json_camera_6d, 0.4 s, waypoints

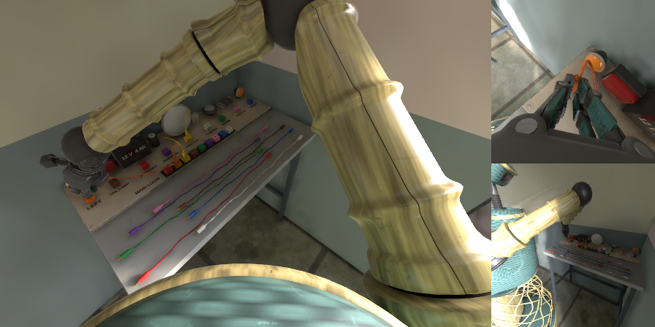R -468 73 591, -56 48 68, 20 -72 67, 11. Base. Camera 566, 0 -68 -74
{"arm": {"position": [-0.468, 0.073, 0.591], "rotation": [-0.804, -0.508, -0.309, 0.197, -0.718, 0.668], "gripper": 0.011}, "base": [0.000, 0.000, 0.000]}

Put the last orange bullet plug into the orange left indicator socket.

{"arm": {"position": [-0.467, 0.092, 0.612], "rotation": [-0.801, -0.514, -0.306, 0.205, -0.716, 0.667], "gripper": 0.000}, "base": [0.000, 0.000, 0.000]}
